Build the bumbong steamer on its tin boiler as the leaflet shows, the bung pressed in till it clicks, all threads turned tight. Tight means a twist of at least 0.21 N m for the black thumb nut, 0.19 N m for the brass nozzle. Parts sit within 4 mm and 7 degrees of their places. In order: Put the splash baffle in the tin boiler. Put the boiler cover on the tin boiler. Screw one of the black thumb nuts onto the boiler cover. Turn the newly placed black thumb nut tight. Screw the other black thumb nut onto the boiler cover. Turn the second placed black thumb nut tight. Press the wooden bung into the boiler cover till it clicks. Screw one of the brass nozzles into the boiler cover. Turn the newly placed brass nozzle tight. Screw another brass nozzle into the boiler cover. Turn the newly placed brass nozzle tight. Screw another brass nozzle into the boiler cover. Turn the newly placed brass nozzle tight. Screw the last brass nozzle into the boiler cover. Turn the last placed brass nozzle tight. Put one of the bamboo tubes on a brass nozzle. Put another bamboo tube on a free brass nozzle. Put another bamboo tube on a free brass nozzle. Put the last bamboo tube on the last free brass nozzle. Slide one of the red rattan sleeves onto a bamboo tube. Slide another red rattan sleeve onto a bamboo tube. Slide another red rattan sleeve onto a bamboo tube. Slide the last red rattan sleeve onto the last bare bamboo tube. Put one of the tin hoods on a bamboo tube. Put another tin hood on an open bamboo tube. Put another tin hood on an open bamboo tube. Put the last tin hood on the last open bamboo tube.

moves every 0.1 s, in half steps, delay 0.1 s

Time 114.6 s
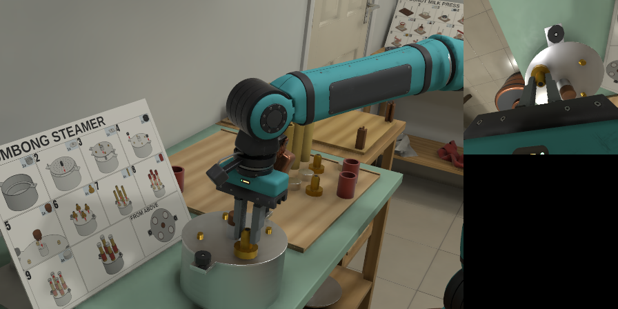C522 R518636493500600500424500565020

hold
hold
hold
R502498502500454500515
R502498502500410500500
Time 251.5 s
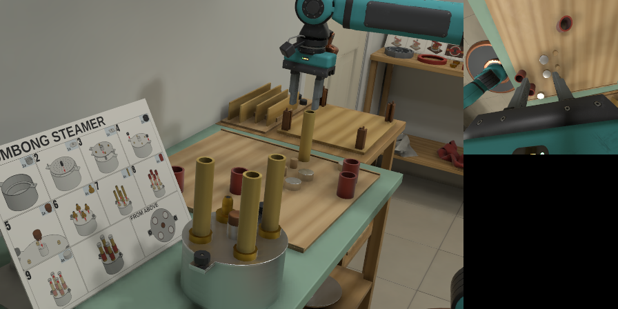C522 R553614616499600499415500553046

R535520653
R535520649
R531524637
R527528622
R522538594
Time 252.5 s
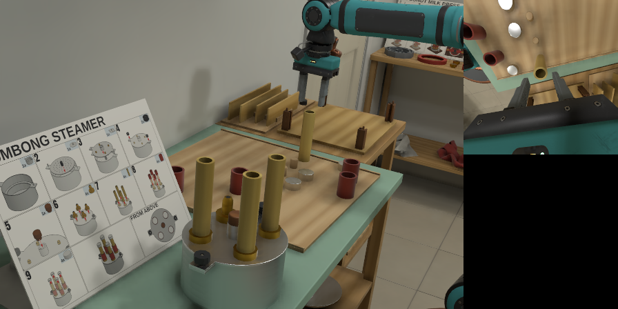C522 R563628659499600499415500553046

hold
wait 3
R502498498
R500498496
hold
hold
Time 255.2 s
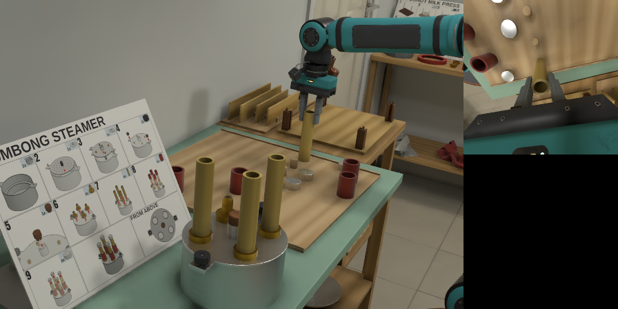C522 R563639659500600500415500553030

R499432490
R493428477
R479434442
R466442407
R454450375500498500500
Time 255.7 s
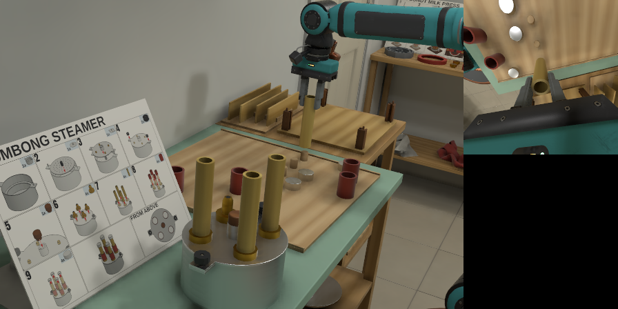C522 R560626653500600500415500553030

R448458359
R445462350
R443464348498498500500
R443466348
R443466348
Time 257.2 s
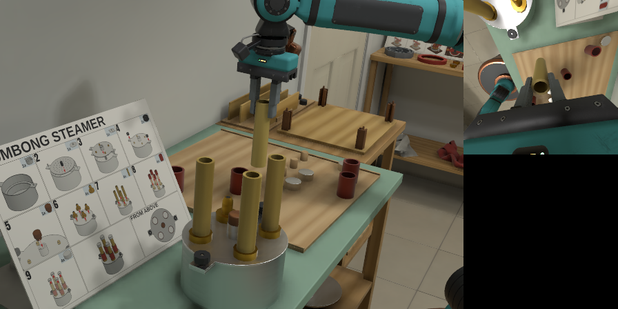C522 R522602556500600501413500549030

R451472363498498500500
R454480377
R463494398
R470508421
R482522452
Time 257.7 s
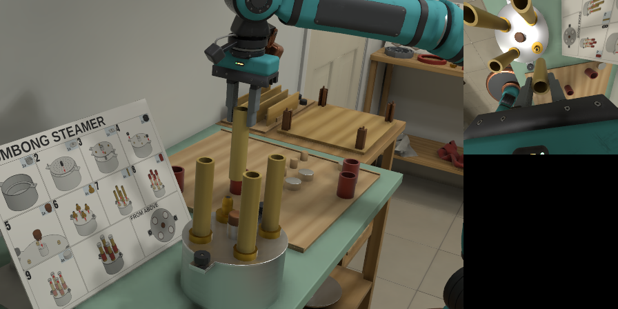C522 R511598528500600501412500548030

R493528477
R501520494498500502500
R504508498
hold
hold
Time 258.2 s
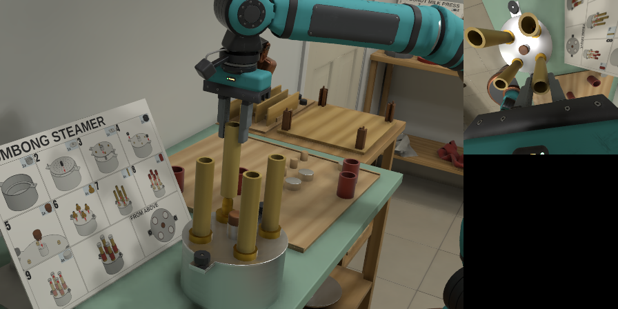C522 R509602524500600500412500548030

hold
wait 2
R504496503
hold
R504496503
hold
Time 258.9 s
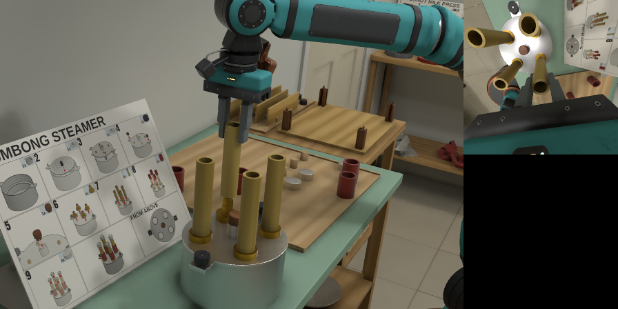C522 R509602524500600500412500548030

hold
R502502500
R502510500
R502524500
R504532501
R504536501
R502532502
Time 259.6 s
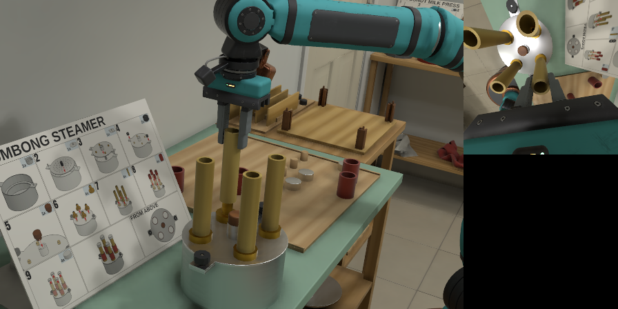C522 R509607524500600500412500548030

R502526500
R502518500
hold
R504502501
hold
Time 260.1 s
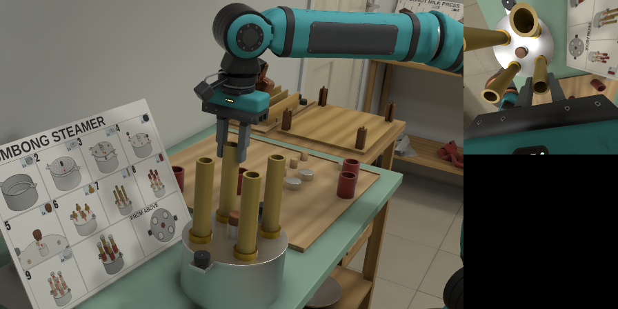C522 R509612524500600500412500548030

hold
R502500500500500498516
hold
hold
R504496501
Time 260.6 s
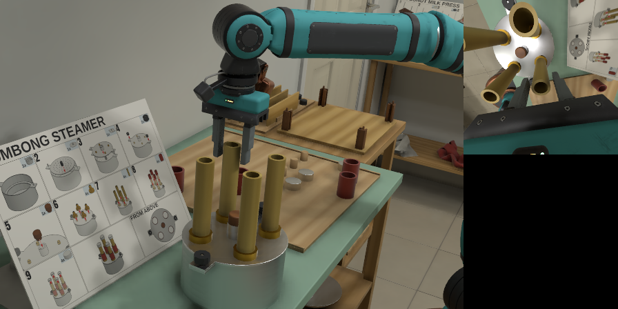C522 R509613524500600500412500548046

R504482501
R504462501
R503442506500500502511
R504436514498500502500
R507442539496500502500
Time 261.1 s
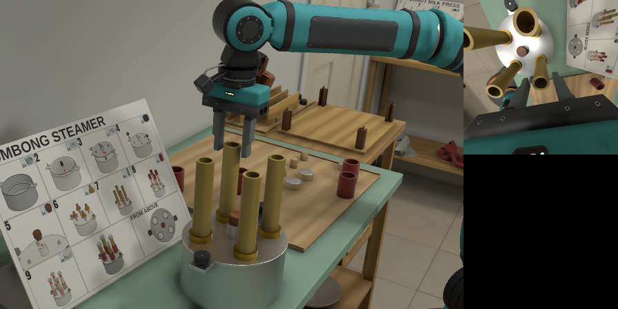C522 R509606524500600500412500548057

R509454575493500505500
R514472611489500505500
R517488637485500508500
R518508647481500510500
R517530649479500513500
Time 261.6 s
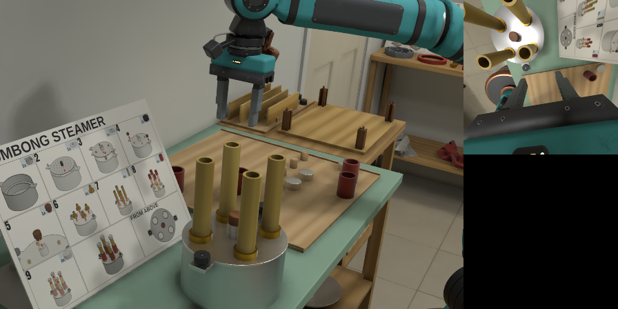C522 R511599544496600492412501548057

R516552643477500513500
R515570635477500513500
R514584627477500513500
R513592621480500515500
R512600615479502513500
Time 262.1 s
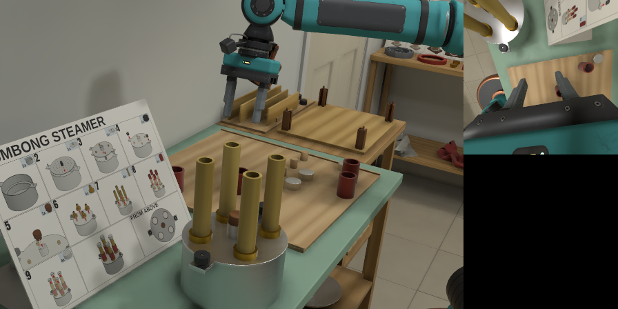C522 R514613575487596474412501547057

R514604613481502512500
R513602605483502510500
R512596595487500508500
R509588575491500505500
R507580554495500505500
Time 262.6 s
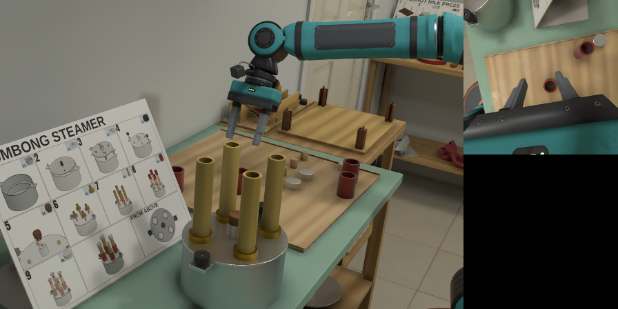C522 R517635598479590461412500548057

R506568532
R504552516
R503532506500500500500
R502516500
hold
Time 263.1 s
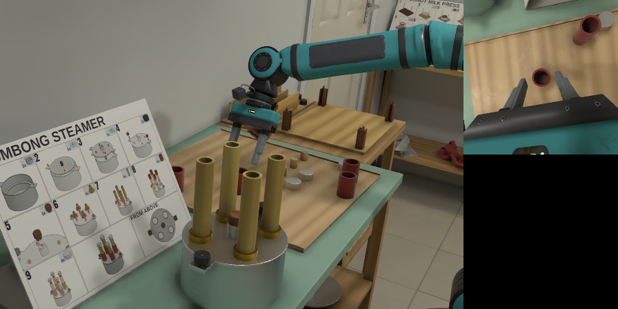C522 R517649604478588459412500547057

hold
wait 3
R502498498
hold
hold
hold
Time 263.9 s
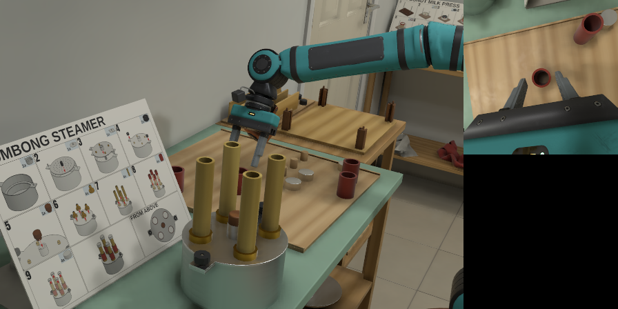C522 R517649604478588459412500547057

R502512500
R502526500
R502538498
R502538500
R504530500
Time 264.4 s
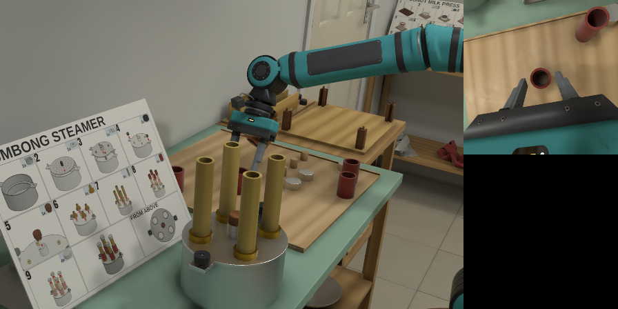C522 R517655603478588459412500547057

R502518500
R502508500
R502504500500500500460
R502502500500500500460
R502500500500500500460
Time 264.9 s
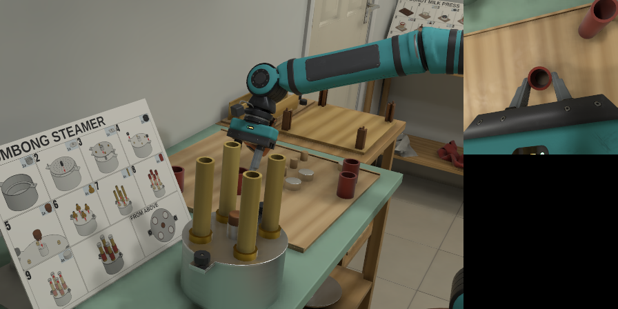C522 R517658603478588459412500547042

R502500500500502500490
R502496498500500500490
R503474496500500500490
R504446487
R508410467
R509388442
R512372420
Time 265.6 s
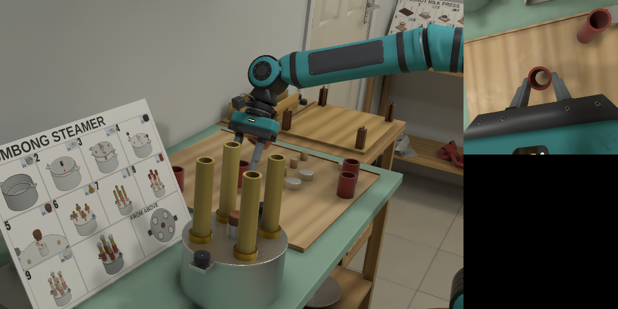C522 R518648600478588459412500548042

R514368405
R516368399
R518370399
R516370399
R515370397
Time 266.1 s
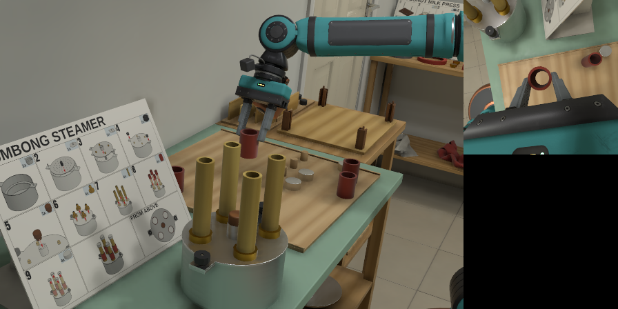C522 R521619579478589459412500548042

R517374391
R518380385
R521396374
R521412362
R522438352498498500500
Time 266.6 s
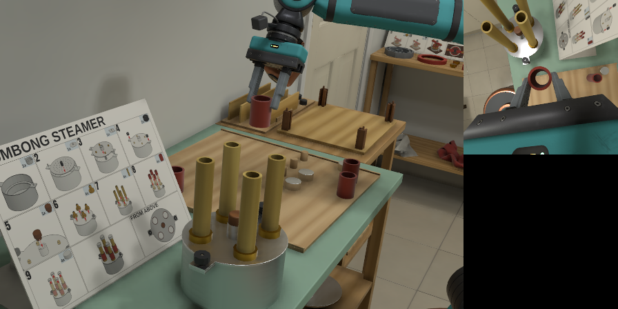C522 R524594554478589459412500548042

R523460346
R522482352
R521500364
R518516389
R515528413
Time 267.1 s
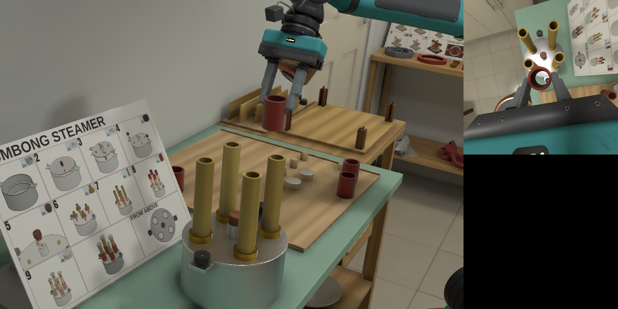C522 R528587522478589459412500547042

R509534446
R505534473
R503524492
hold
hold
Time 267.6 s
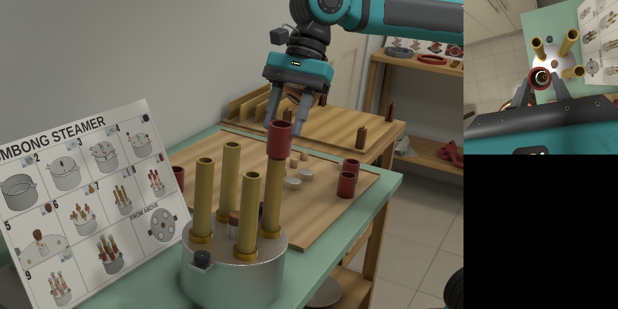C522 R529594513478588458412500547042

hold
hold
hold
hold
R504498503
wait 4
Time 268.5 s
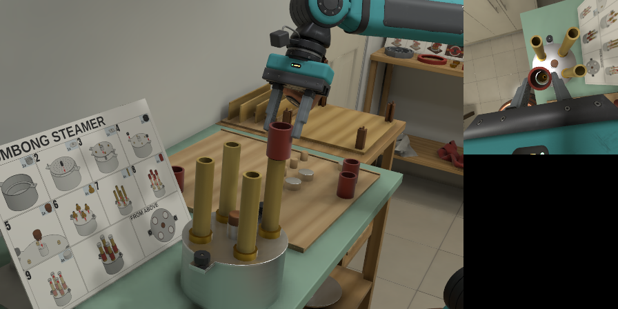C522 R529594513478588459412500547042

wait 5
R502498500
R500500500
R500504500
R500506500
R502506502
R502506502
hold
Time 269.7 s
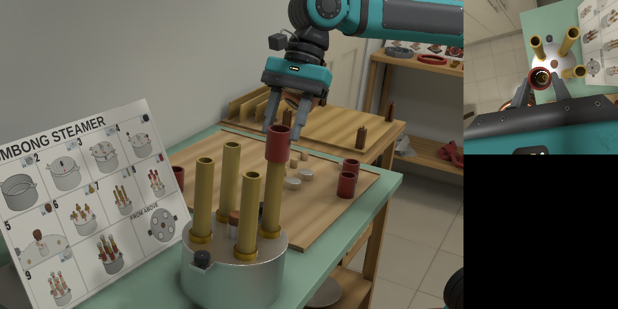C522 R529596513478588459412500547042

hold
R504498500
hold
hold
R502518502
R502544502
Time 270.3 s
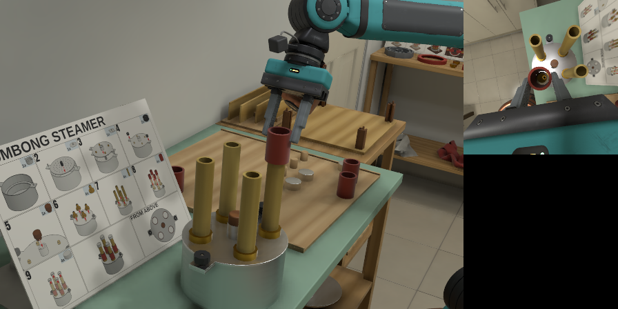C522 R529597513478588459412500547042

R502578502
R504598501
R504604501
R504600501
R504586501
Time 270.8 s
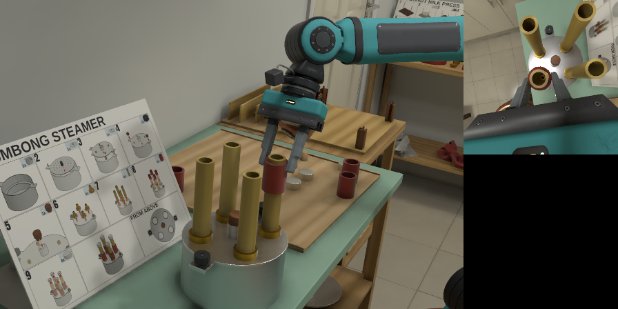C522 R529616513478588458412500547042

R504572501
R504552501
R502536500
R502520500
R502510500
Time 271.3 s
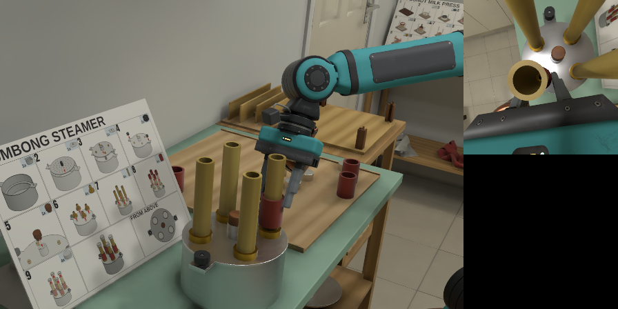C522 R529629513478588458412500547042

hold
hold
R502500502500500500515
hold
hold
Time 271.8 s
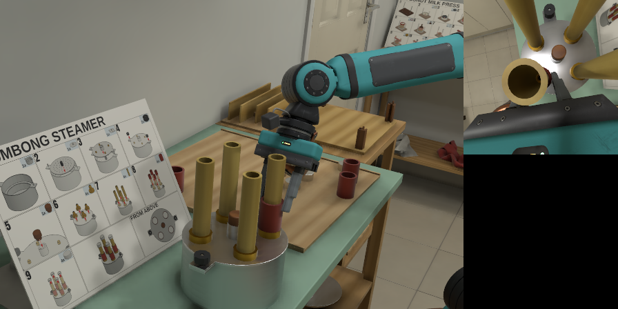C522 R529631513478588458412500547055

hold
R504484501
R504460501
R504430500
R502402500
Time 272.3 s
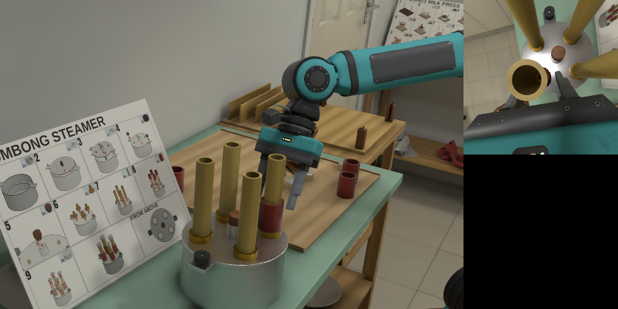C522 R529625513478588458412500547057

R502390500
R502392500
R499410506
R492426517
R477446545
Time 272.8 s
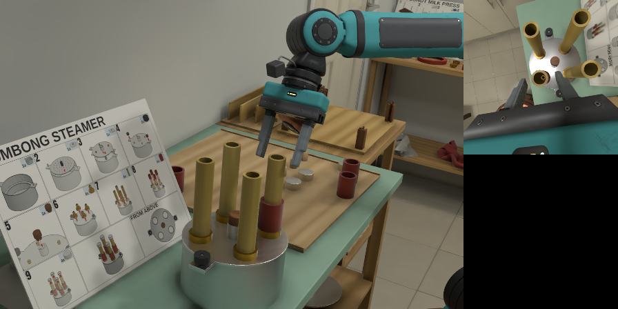C522 R528604514478588459412500547057

R459460576
R440476604
R429490622
R424504632
R424518634
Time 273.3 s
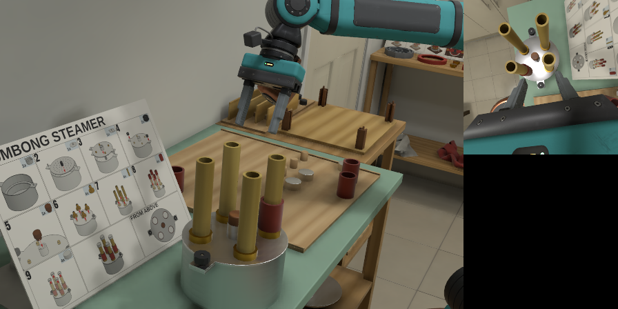C522 R516599536478588458412500547057

R426532632
R427548628
R429562624
R432574619
R434582617
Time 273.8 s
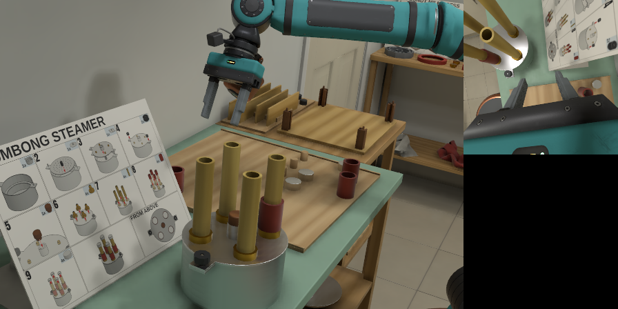C522 R499610564478588458412500547057

R437588613
R437592611
R439594608
R444590600
R451586589
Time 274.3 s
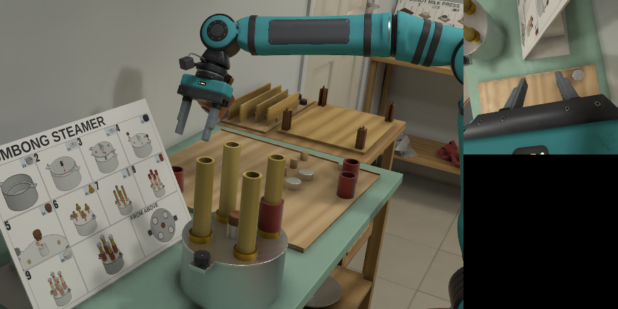C522 R485631588478588458412500547057

R462580569
R472574552
R484562530
R494548515
R500530504
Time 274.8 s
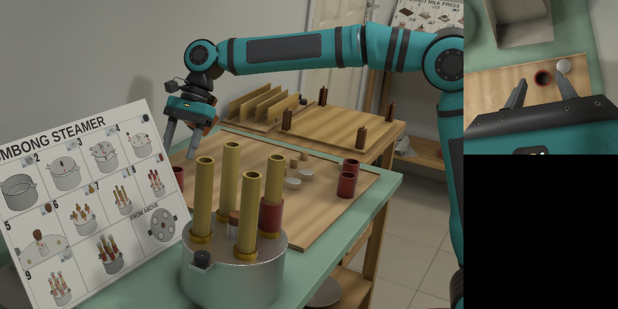C522 R479647599478588458412500547057

hold
hold
R502498502
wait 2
R504512500
R504526500
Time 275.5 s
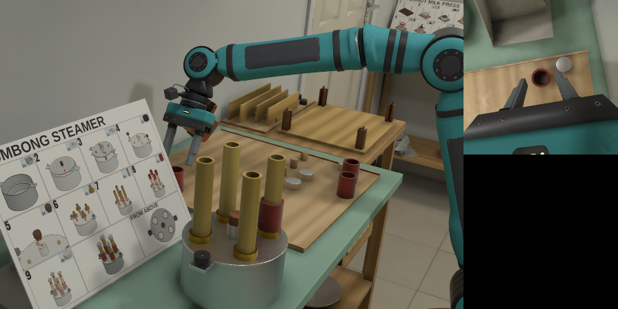C522 R479649599478588458412500547057

R504538500
R502538502
R504528501
R502518502
R504508500
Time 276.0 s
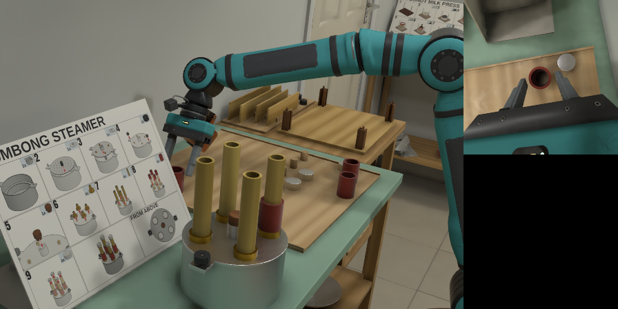C522 R479657599478588458412500547057

R502504500502500500460
R502500500502500500460
R502498502500500500460
R502498502500500500490
R504494500500500500490
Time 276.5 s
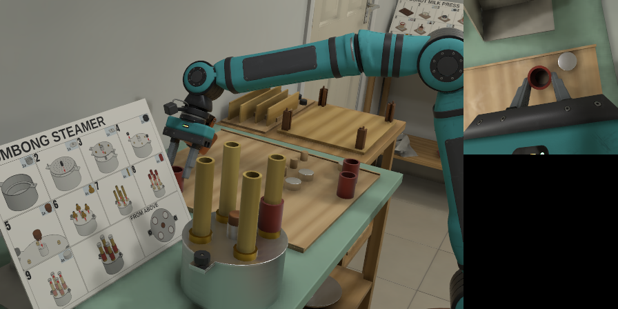C522 R479658599478588459412500547040

R504474498500500500490
R507448491
R513414476
R521392457
R528376436500498500500
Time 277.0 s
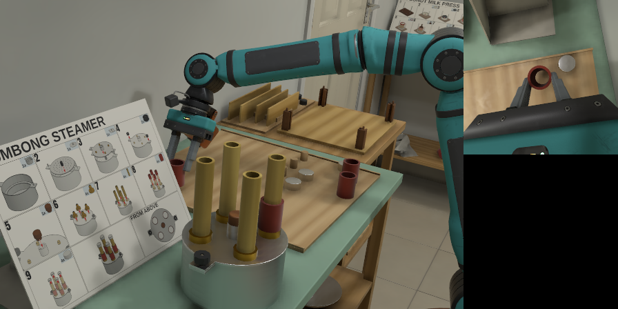C522 R480648597478588459412500547040

R533370425
R534370419
R536368419
R536370417498498500500
R538370415
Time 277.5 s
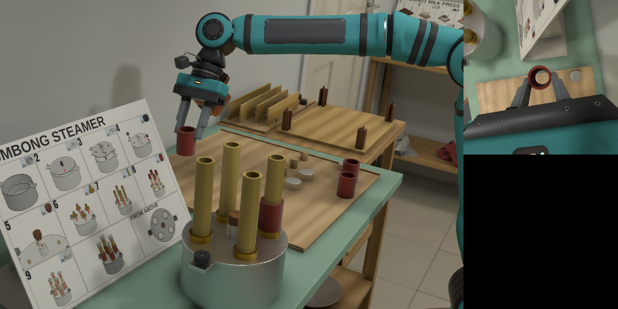C522 R487620580478589459412500547040

R537374413
R541380406
R546392398500498500500
R550406387
R555430376498498500500
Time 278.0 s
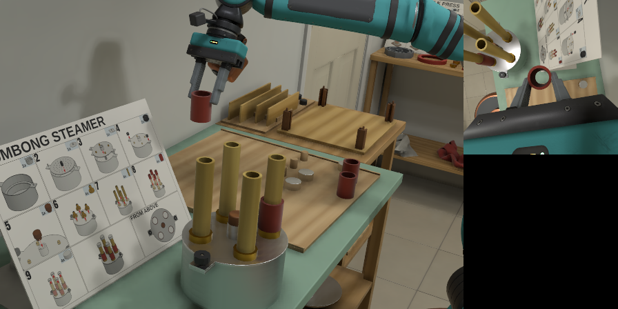C522 R495595559479589459411500546040

R556456370498498500500
R555480376
R550498387
R543516408498498500500
R533528429
